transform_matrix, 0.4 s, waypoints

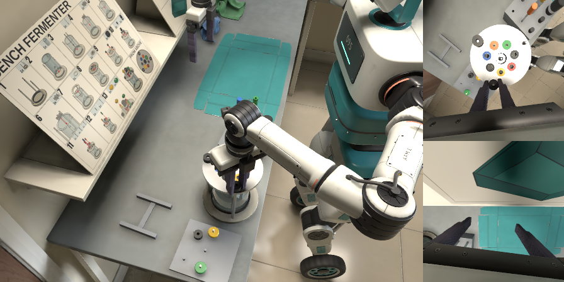R 550 -240 232, 0 0 -100, -39 -92 0, 128. L 442 304 192, -1 0 -100, -87 -49 1, 26. Base. Camera 500 791 973, 1 -63 -77, -100 -2 0
right matrix: 0.921 -0.390 0.001 0.550 -0.390 -0.921 0.003 -0.240 0.000 -0.003 -1.000 0.232; gripper: 0.128
left matrix: 0.489 -0.872 -0.007 0.442 -0.872 -0.489 0.001 0.304 -0.004 0.006 -1.000 0.192; gripper: 0.026
base: 0.000 0.000 0.000

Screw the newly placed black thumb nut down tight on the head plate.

left matrix: -0.193 -0.981 -0.004 0.441 -0.981 0.193 0.005 0.303 -0.004 0.005 -1.000 0.192; gripper: 0.012
base: 0.000 0.000 0.001
